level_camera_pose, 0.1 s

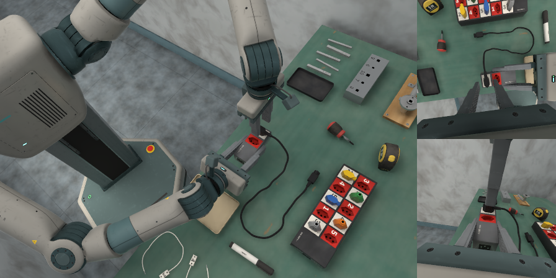R 8 799 377, 58 39 72, 78 0 -63, 50. L 33 732 407, 0 100 0, -63 0 -78, 40. Camera 893, -14 88 45, 99 15 0
R502700344558539572578500437050 L508683352500600500437500422040

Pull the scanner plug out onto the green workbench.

R502700344558539572578500437039 L508685352
